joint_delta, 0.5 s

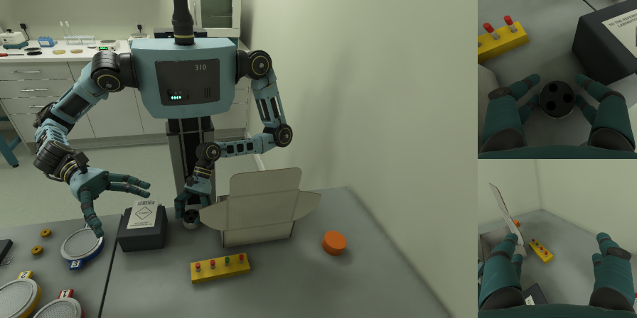R joints -21 51 11 128 94 -35 48, 474 -206 1039, 67 69 -26, 72 -70 0, 112, tips 19 -66 131, 19 66 131, -19 66 131, -19 -66 131. L joints 16 24 -71 118 -8 -66 135, 369 -59 838, 59 -40 -70, -57 -82 0, 50, tips 19 33 131, 19 -33 131, -19 -34 131, -19 34 131. Torso joints 730. Base. Camera 900 -66 1469, -76 24 -60, 27 96 4

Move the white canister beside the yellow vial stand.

Rt500500500i500500500m500500500r500500500 L500500500500500500500521t500511500i500488500m500503499r500496499
